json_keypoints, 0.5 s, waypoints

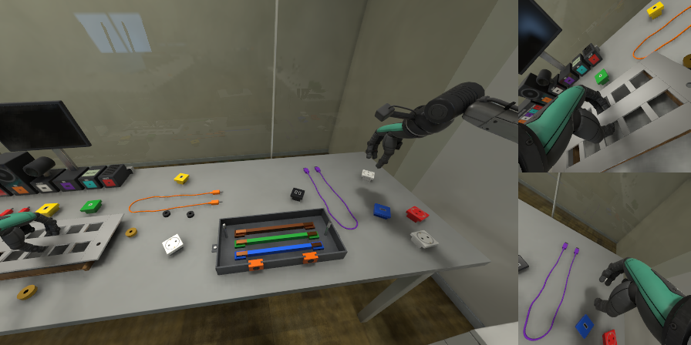R 629 -297 989, 1 1 -100, 100 0 1, 33, tips 15 23 125, 24 71 125, 7 71 125, -10 40 66, -21 39 60. L 367 635 843, 3 0 -100, -98 -22 -3, 27, tips 16 -27 124, 23 -69 125, 5 -69 125, -10 -42 56, -22 -42 51. Base. Head 5 29. Camera 160 9 1281, 79 8 -61, 9 -100 -1
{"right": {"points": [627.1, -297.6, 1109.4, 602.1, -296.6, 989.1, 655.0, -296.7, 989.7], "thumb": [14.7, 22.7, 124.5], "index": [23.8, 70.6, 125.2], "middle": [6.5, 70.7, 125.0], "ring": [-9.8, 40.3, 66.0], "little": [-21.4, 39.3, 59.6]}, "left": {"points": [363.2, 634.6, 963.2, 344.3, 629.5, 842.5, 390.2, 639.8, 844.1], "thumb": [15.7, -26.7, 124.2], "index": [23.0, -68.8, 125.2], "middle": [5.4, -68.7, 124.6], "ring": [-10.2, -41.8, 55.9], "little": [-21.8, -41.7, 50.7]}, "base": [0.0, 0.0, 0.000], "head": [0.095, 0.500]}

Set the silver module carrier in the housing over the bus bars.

{"right": {"points": [626.9, -298.1, 1109.2, 601.8, -297.0, 988.9, 654.9, -297.1, 989.5], "thumb": [14.8, 22.6, 124.5], "index": [23.8, 71.1, 125.0], "middle": [6.5, 70.8, 124.9], "ring": [-9.9, 40.1, 65.5], "little": [-21.2, 39.3, 59.7]}, "left": {"points": [363.2, 634.6, 976.8, 351.7, 631.2, 856.4, 383.1, 638.2, 857.5], "thumb": [18.4, -53.0, 115.2], "index": [21.6, -55.3, 121.6], "middle": [5.2, -56.2, 119.8], "ring": [-10.4, -42.0, 55.7], "little": [-21.4, -41.7, 50.5]}, "base": [0.1, -0.2, 0.000]}
